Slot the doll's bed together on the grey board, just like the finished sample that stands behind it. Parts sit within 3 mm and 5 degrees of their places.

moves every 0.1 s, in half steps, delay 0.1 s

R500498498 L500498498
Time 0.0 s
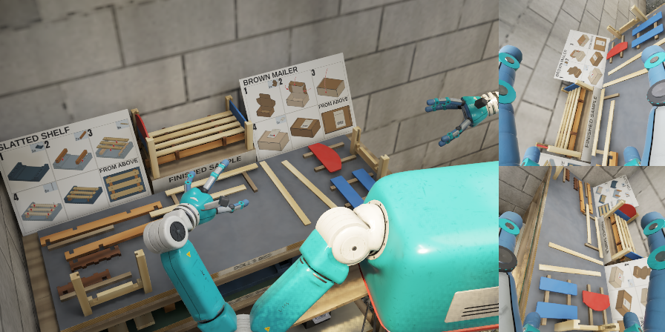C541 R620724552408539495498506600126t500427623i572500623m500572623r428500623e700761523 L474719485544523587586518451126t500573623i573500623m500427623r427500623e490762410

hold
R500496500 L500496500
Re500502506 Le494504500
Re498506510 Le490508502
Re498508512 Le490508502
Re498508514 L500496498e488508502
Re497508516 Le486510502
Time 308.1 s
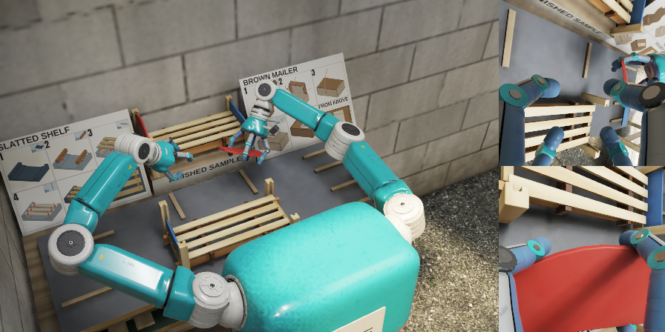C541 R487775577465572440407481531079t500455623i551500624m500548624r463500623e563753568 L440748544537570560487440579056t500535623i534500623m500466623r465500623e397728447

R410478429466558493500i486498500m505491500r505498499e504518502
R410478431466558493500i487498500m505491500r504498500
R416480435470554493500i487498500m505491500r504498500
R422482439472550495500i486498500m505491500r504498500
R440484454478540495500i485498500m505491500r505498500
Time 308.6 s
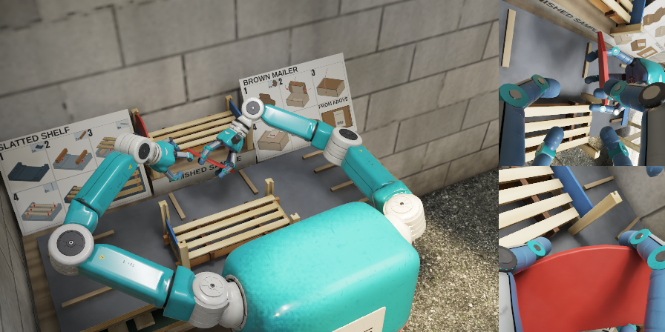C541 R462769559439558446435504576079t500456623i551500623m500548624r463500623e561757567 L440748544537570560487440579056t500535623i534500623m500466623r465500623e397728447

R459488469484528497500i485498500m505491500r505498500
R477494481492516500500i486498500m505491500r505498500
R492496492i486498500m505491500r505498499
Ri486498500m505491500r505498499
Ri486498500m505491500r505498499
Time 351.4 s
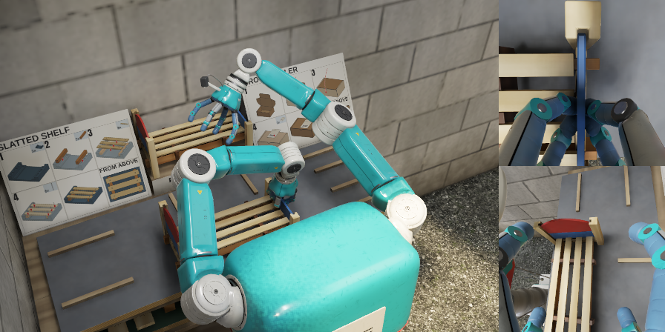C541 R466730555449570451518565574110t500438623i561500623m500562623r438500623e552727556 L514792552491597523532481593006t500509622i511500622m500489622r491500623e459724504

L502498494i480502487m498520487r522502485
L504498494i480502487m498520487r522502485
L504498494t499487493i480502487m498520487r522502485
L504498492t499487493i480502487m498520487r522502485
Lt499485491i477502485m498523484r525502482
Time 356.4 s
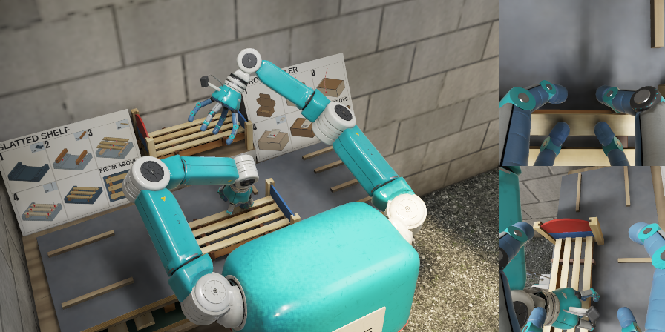C541 R466730555449570451518565574110t500438623i561500623m500562623r438500623e552727556 L479792550483591538534470589039t500526623i527500623m500474623r474500623e432720493

hold
L500496498
hold
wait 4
L502498498
hold
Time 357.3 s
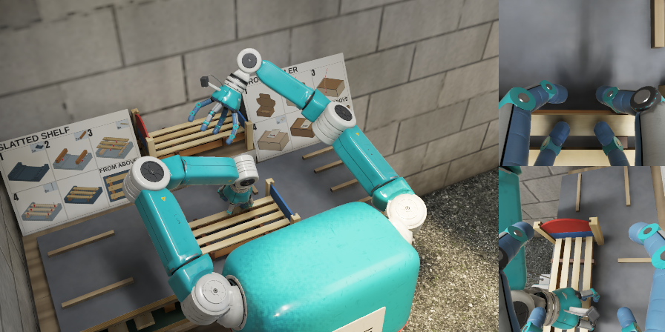C541 R466730555449570451518565574110t500438623i561500623m500562623r438500623e552727556 L479792550483591538534470589039t500526623i527500623m500474623r474500623e432720493

L502500498
L502500500
hold
L502500500
hold
L502498498r499500500
hold
Lm500499501
hold
Lm500498501
hold
R502498498502500500500
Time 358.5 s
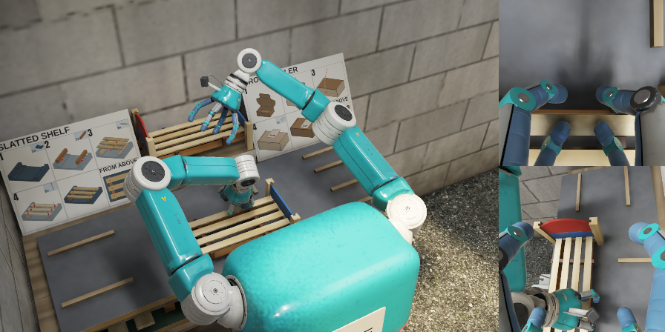C541 R466730555449570451518565574110t500438623i561500623m500562623r438500623e552727556 L479793550483591537534470589038t500526623i527500623m500475623r474500623e433720493

R506498498508496504500 L500494500
R514500500514490510500 L500486500
R524502501523484517500 L500470498
R530502501535478523500 L498454496m500500499
R536504501543472527500 L488438488500502500500
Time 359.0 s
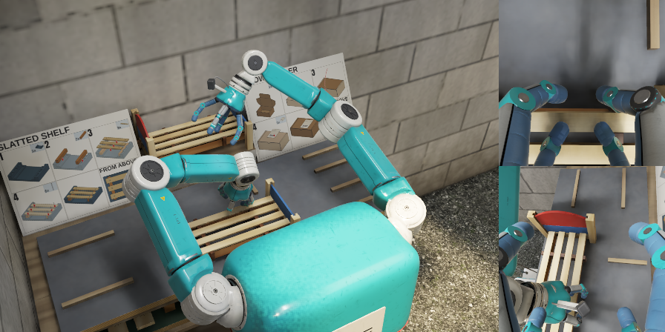C541 R469730555446572456505555584110t500438623i561500623m500562623r438500623e556728560 L479789550483591537534470589040t500526623i527500623m500473624r474500623e432719492

R540504501545470530500 L475428477500506500500m500501500
R542506501547468532500 L457420465500510502500
R542506501547468532500 L444418454498512502500
R542506501547468528500e557522522 L434418446498514502500
R540506501549468524500e551516516 L428418442498514502500
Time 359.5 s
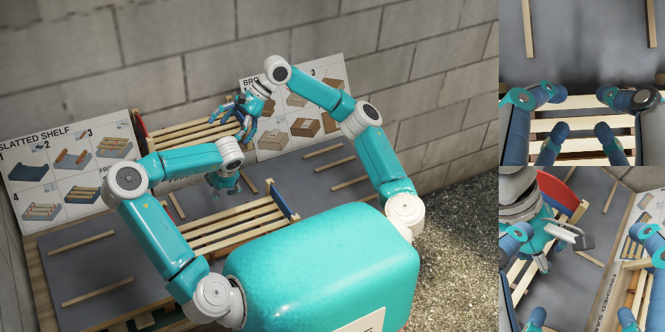C541 R480732557436571471469511594110t500438623i561500623m500562623r438500623e572734568 L469769541486591538541470586039t500526623i527500623m500474623r474500623e423711479

R540506501551466518500e550506510 L428418440498514502500
R540506501552466512500e538506507 L430422442496514502500
R540502501554466508500e536498503 L434424446496514502500
R540504501554468506500e534500503 L444436454498512502500
R542506503556468504500e534504503 L459454467498508502500
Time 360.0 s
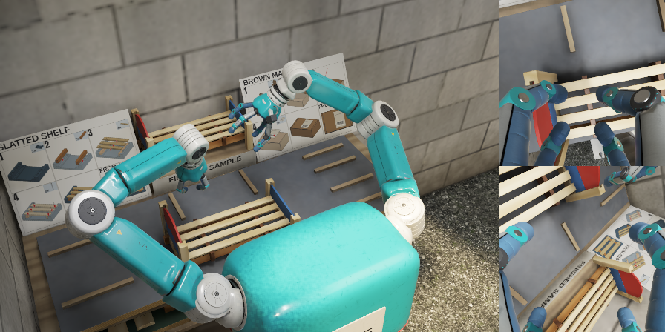C541 R490735558433573486443462573110t500438623i561500623m500562623r438500623e585736571 L450749525490592538553473580039t500526623i527500623m500474624r474500623e409708454

R542506503556468504500e538500501 L475468479500506502500
R540506503554466502500 L488484490
R540506503552464498500
R540506503550464492500
R540504503549462486500
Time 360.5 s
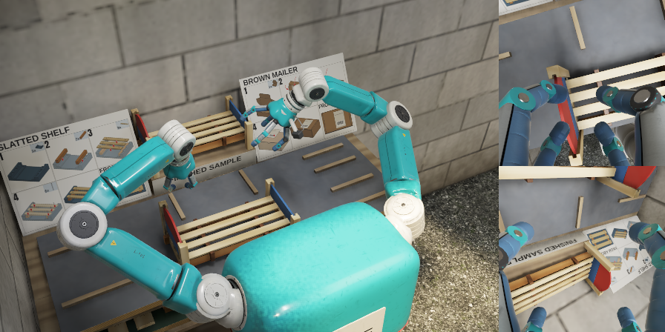C541 R501737560434575503428435524110t500438623i561500623m500562623r438500623e595737571 L445743521491592538556473578039t500526623i527500623m500474624r474500623e407709446

R538502501549460482500
R538504501547460480500
R540506501547460480500
R540506501545460480500
R540504503543460477500
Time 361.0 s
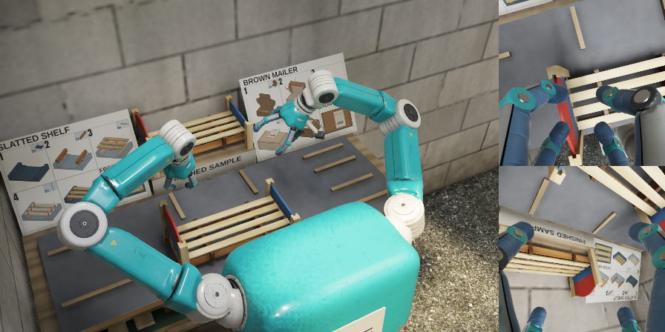C541 R511739561443581515419448473110t500438623i561500623m500562623r438500623e600735570 L445743521491592538556473578039t500526623i527500623m500474624r474500623e407709446

R538504503541458475500
R538504503537454473500
R540504503531452471500
R540504503527452469500e514490494
R538504503525450467500e520478489
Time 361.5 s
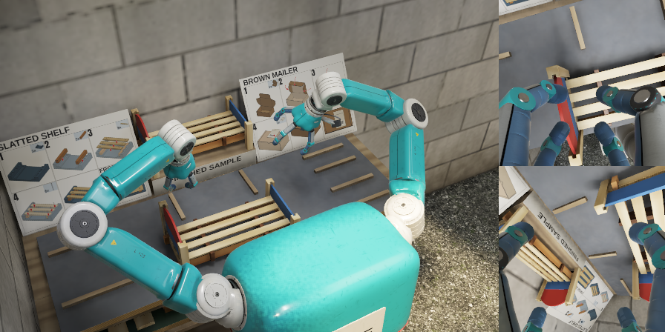C541 R523741563456586524435488425110t500438623i561500623m500562623r438500623e605733569 L445743521491592538556473578039t500526623i527500623m500474624r474500623e407709446

R538504503523450465500e523470485
R538504503523452465500e525468483
R536504501521454469500e518476487
R530504501517460473500e516482489
R522502501513472480500e514482488
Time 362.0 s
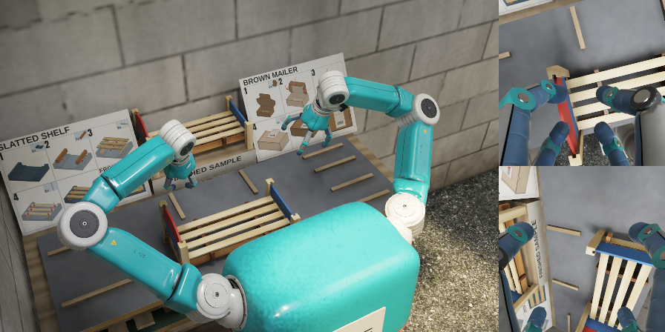C541 R533743564473592528476521405110t500438623i561500623m500562623r438500623e611726565 L445743521491592538556473578039t500526623i527500623m500474624r474500623e407709446

R514500500508482488500e510488492
hold
R502498498502498498500
hold
R500498498
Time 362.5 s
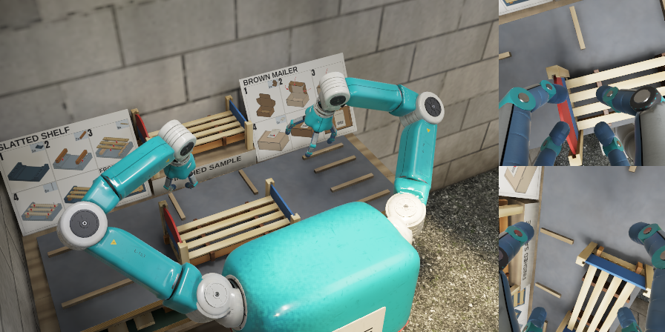C541 R536744565477592530489528405110t500438623i561500623m500562623r438500623e613724564 L445743521491592538556473578039t500526623i527500623m500474624r474500623e407709446

hold
hold
hold
hold
hold
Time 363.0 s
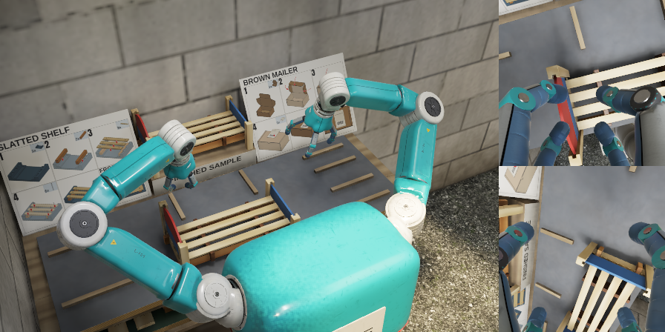C541 R536744564477592530488528405110t500438623i561500623m500562623r438500623e613724564 L445743521491592538556473578039t500526623i527500623m500474624r474500623e407709446

hold
hold
hold
hold
hold
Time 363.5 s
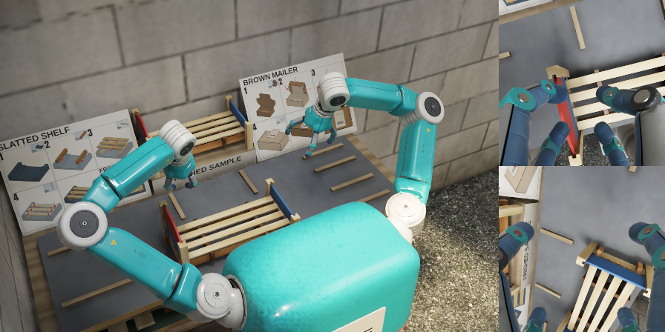C541 R536744564477592530488528405110t500438623i561500623m500562623r438500623e613724564 L445743521491592538556473578039t500526623i527500623m500474624r474500623e407709446

done
